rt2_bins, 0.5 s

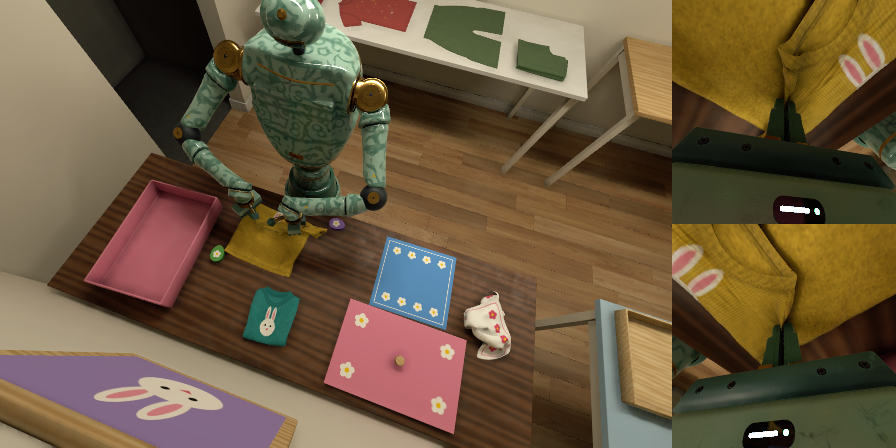R 384 -119 20, -1 0 -100, 91 -40 -1, 3. L 388 80 20, -2 0 -100, -92 -40 2, 3. Base. Camera 811 346 1124, -42 -10 -90, -32 95 5

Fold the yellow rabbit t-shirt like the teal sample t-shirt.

0 121 129 148 130 145 145 254 122 128 148 126 144 111 251 128 128 128
